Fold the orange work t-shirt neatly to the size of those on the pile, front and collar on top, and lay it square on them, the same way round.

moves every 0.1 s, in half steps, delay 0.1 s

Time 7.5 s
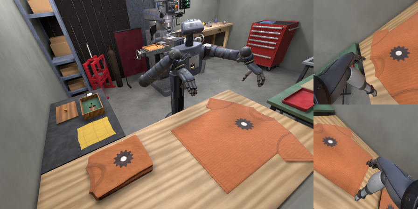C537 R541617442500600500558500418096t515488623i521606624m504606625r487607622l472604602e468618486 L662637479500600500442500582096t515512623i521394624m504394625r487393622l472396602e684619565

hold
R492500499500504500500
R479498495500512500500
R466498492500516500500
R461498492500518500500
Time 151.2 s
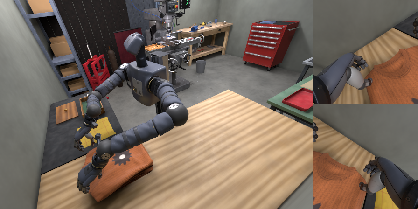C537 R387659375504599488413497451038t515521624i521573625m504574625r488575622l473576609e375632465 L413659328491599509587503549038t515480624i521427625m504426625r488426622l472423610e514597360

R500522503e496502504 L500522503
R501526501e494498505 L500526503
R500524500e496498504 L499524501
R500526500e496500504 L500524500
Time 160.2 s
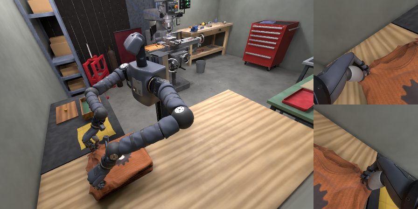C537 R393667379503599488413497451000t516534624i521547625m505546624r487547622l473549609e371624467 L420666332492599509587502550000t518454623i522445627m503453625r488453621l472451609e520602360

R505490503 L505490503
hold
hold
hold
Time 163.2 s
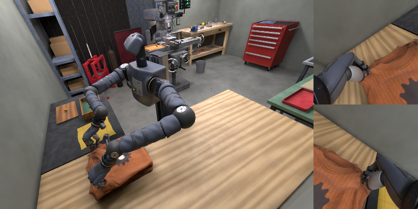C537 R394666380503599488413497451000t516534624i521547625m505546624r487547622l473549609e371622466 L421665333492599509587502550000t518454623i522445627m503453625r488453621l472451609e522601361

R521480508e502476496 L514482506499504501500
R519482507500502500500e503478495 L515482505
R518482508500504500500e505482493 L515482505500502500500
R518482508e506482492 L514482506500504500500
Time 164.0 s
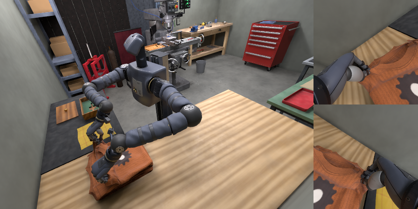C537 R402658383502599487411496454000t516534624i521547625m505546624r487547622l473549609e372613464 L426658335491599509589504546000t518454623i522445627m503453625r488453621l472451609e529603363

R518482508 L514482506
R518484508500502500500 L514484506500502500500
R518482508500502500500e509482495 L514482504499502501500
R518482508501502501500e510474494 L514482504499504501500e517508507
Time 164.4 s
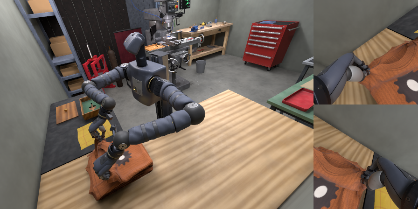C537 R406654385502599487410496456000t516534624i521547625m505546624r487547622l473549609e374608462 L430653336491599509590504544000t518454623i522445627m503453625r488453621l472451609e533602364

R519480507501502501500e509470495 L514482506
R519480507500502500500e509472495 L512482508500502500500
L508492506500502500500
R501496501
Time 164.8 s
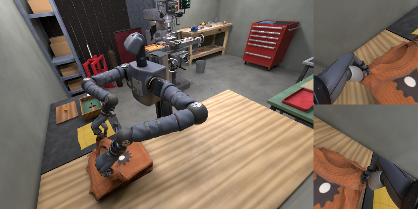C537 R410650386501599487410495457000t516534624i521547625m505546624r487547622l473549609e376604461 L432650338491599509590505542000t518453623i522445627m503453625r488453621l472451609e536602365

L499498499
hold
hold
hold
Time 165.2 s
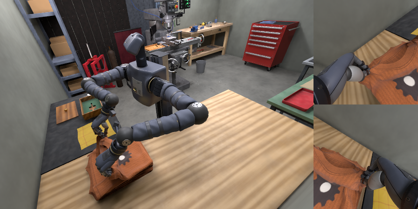C537 R410650386501599487410495457000t516534624i521547625m505546624r487547622l473549609e376604461 L433650338491599509591505542000t518453623i522445627m503453625r488453621l472451609e536602366

hold
hold
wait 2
B498500501
B490500503
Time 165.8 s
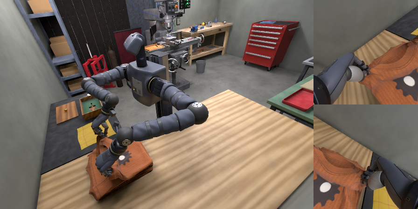C537 R410650386501599487410495457000t516534624i521547625m505546624r487547622l473549609e376604461 L433650338491599509591505542000t518453623i522445627m503453625r488453621l472451609e536602366

L501498501 B480500506
B469500510
B460499513
R505496506499502501500 B451499515
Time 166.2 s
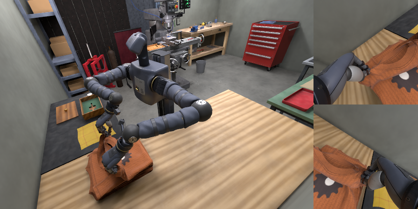C537 R417650390502599488410496456000t516534624i521547625m505546624r487547622l473549609e383604465 L441650342491599509590504543000t518453623i522445627m503453625r488453621l472451609e544602372

B445499516
B440499517
B436499519
R501498501 B434499520
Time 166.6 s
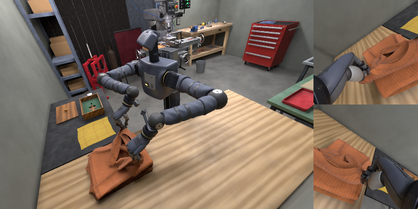C537 R444650405502599487413495451000t516534624i521548625m505546624r487547622l473549609e408604480 L470650358490599508587505549000t518453623i522445627m503453625r488453621l472451609e575602397

R503498500 B434499520
B436499520
L500500500 B439499518
R496500501 L497500500 B444499517
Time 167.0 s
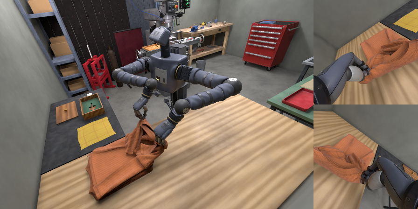C537 R471649423502599487416495446000t516534624i521548625m505546624r487547622l473549609e430604494 L500650378489599507584505554000t518453623i522445627m503453625r488453621l472451609e602602423

B451499514
B460499512
B469500509
B479500505
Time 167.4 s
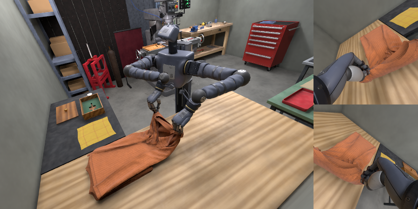C537 R488649435503599487418495443000t516534624i521548625m505546624r487547622l473549609e441604503 L519649392489599507582505557000t518453623i522445627m503453625r488453621l472451609e615602437

B489500503
L497502497
hold
R499502499
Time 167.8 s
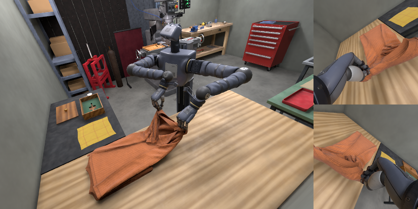C537 R493649439503599487419495442000t516534624i521548625m505546624r487547622l473549609e446604507 L524649396489599507581505558000t518453623i522445627m503453625r488453621l472451609e620602442

hold
hold
hold
hold
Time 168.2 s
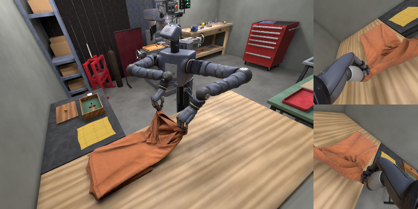C537 R493650439503599487419495442000t516534624i521548625m505546624r487547622l473549609e445604506 L524650396489599507581505558000t518453623i522445627m503453625r488453621l472451609e620602442

hold
hold
hold
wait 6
R505510503500502500500 L504510502500502500500
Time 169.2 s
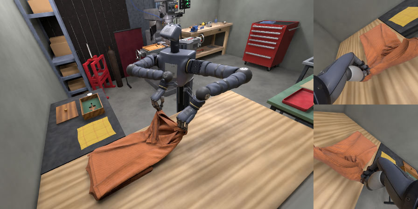C537 R492650439503599487419495442000t516534624i521548625m505546624r487547622l473549609e445604506 L524650395489599507581505558000t518453623i522445627m503453625r488453621l472451609e620602442

R512518505499502501500 L508518501499502501500
R517522504499502501500 L510522499499502501500
R515522502499504501500 L508522501499504501500
R512524505500504503500 L507524502
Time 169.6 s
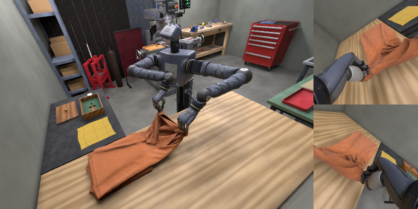C537 R495654440502599487418494444000t516534624i521548625m505546624r487547622l473549609e448606505 L525654395489599506582506556000t518453623i522445627m503453625r488453621l472451609e622604443

R514524506 L510522502499504501500
R514522504499504501500 L510522502
R514520504 L510522502501504501500
R515522505499504501500 L508522501500504503500
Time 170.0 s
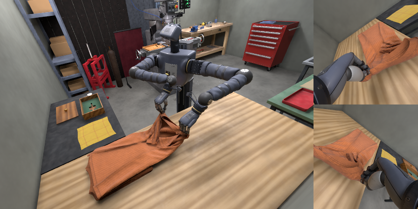C537 R498658440501599486416493446000t516534624i521548625m505546624r487547622l473549609e450608504 L527658396488599506583507555000t518453623i522445627m503453625r488453621l472451609e623606444

R515522505 L508522501499504501500
R514522504500504500500 L508522501
R514522504500504503500 L510522499499502501500
R515524505 L510524499499504501500
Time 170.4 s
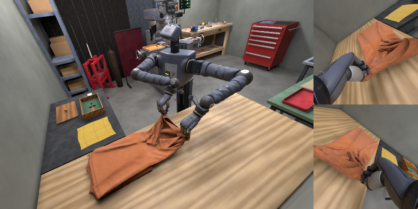C537 R501663441500599485415492448000t516534624i521548625m505546624r487547622l473549609e453612502 L529663396487599506585508552000t518453623i522445627m503453625r488453621l472451609e624607445

R515522505499502501500 L508522501500504503500
R512522505499504501500 L508522501
R512522505 L508522501499502501500
R512522505500502500500e511526498 L508522503
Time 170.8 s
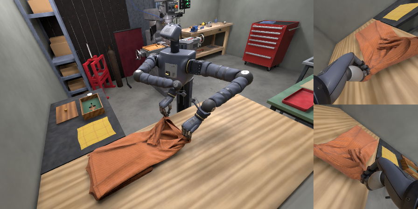C537 R504668442497599485414490450000t516534624i521548625m505546624r487547622l473549609e457615501 L531668395486599506586510550000t518453623i522445627m503453625r488453621l472451609e625608445

R510522505499502501500e510532499 L508522506499502501500
R507522505e508532501 L508520506
R507520505e508528501 L507520505499500501500
R508520506499500501500e507528502 L507522505
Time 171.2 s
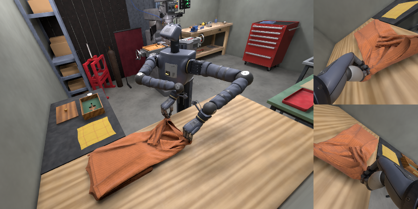C537 R506673443496599484413489451000t516534624i521548625m505546624r487547622l473549609e459621501 L532673396485599505587511549000t517453623i522445627m503453625r488453621l472451609e626609446

R508522506e507526502 L508522503500500503500
R508522506500500503500e510528502 L510520505
R507522505e508528503 L510520505499500501500
R507522505499500501500e508526503 L507522505499500501500
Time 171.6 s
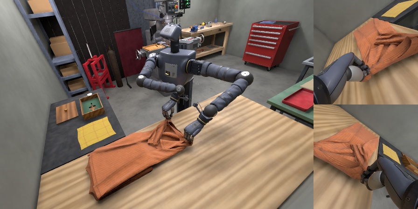C537 R508679444495599484414487451000t516534624i521548625m505546624r487547622l473549609e461628501 L534679397483599505586512549000t517453623i522445627m503453625r488453621l472451609e628611447

R507522505e507526505 L507522505
R507522505499498501500e507526505 L508522506499500501500
R508522506e510528505 L510522505
R510520505499500501500e512528505 L508520503500500503500
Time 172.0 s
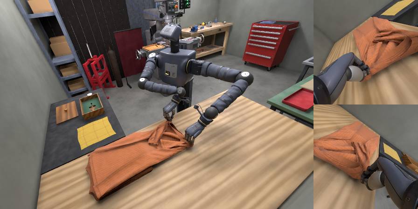C537 R509683445494598483414486451000t516534624i521548625m505546624r487547622l473549609e463633502 L536683398482598504586514549000t517453623i522445627m503453625r488453621l472451609e628611448

R507520505e511524503 L507520505
R503514503e505514503
L501504501
hold
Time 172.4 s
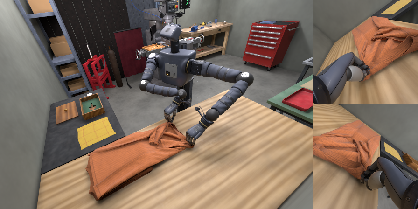C537 R511687445494598482414485451000t516534624i521548625m505546624r487547622l473549609e464638503 L537687399481598504586515549000t518452623i522444627m503453625r488453621l472451609e628612448

hold
R501500501501500501500
hold
Rt503534484i498484492m500495497r500504500l498504501 Lt502473484i497524489m502505496r499496501l499496501
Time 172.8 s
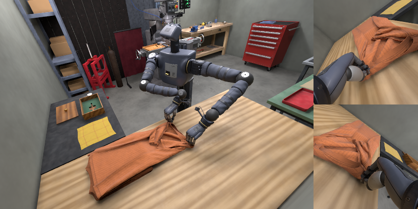C537 R511687446493598483414485451000t516534624i521548625m505546624r487547622l473549609e465637503 L537687399481598503586515549000t518452623i522444627m503453625r488453621l472451609e628612448

Rt501512495i499504500m499511501r499518502l498511501 Lt499498497i499504498m501490500r499488501l498487502
Rt499490500i500520501m499522502r498528502l498522501 Lt497523502i499487499m499475502r500479501l499476500
Rt500482501i500524501m500523501r500519500l501521500 Lt497530502i499482498m501479501r500478500
Rt500479502i500520499m500516499r502508498l501513499 Lt498530502i499482498m501484500r501486499l501490499
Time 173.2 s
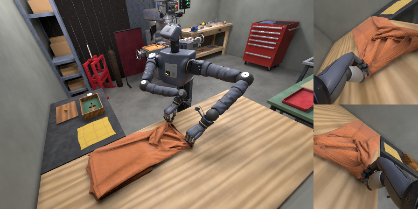C537 R511687446493598483414485451003t515537622i521555625m504557625r486564624l470561611e465637503 L537687399481598503586515549001t517457622i522441627m503441625r487441622l471437611e628612448

Rt500490500i500511499m500510499r501505498l502507499 Lt500513500i500491499m501492499r501492499l501493499
Rm500505500l501504499 Lt500503500m500496500
hold
Rr500501500
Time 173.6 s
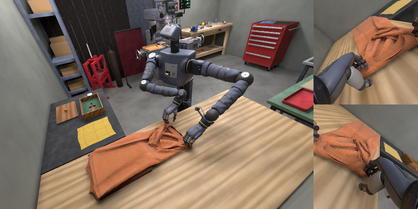C537 R511687446493598483414485451042t515518624i521575625m504575625r487576622l473577609e465637503 L537687399481598503586515549043t515483624i521424625m504425625r488425621l472423609e628612448

Rl500501500 Lt500499500
Rt500500501
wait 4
R503498503e503512503 L503498503
R505498503e505514503 L505498503
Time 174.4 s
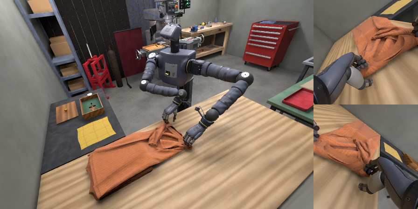C537 R511687446493598483414485451042t515518625i521575625m504575625r487576622l472578609e465637503 L537687399481598503586515549042t515482624i521424625m504425626r488425621l472422609e628612448

R505500503 L505498503
R503500503
L504500502
L505500503
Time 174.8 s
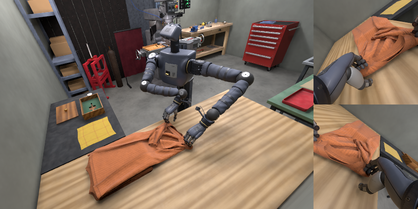C537 R512687446493598483414485451042t515518625i521575625m504575625r487576622l472578609e465639504 L538687400481598503586515549042t515482624i521424625m504425626r488425621l472422609e629612449

L504498504497500500500
L504498504
L504498504500500500500
hold
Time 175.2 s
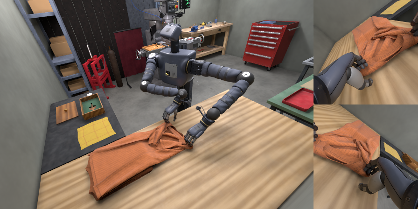C537 R512687446493598483414485451042t515518625i521575625m504575625r487576622l472578609e465639504 L540686400481598502586515549042t515482624i521424625m504425626r488425621l472422609e631613451

hold
L500500500
R499494501 L501494499
R496474504500498497500 L502476496500500497500
R491452505502494496500 L503456495
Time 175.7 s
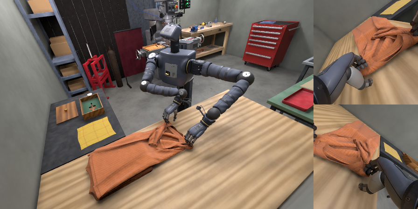C537 R511684447494598483414486451042t515518625i521575625m504575625r487576622l472578609e464639504 L540684400482598503586514549042t515482624i521424625m504425626r488425621l472422609e631612451

R488444505503494495500 L503446495502500496500
R487446506503494495500e475472498 L502446493500500494500
R483450507503494497500e470458497 L501450486500500494500
R478454509506494500500e468444497 L500454482500500494500
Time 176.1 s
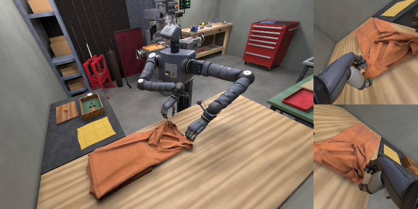C537 R509674448498599484416490447042t515518625i521575625m504575625r487576622l472578609e460634503 L541674398485599503587512549042t515482624i521424625m504425626r488425621l472422609e633612452

R478454509506494500500e467442499 L500454479500500494500
R477454510507494499500e472442501 L499454477498500494500
R477454510507494499500e471442504 L497454479498500494500
R477454510506494500500e471440507 L500454479500498494500
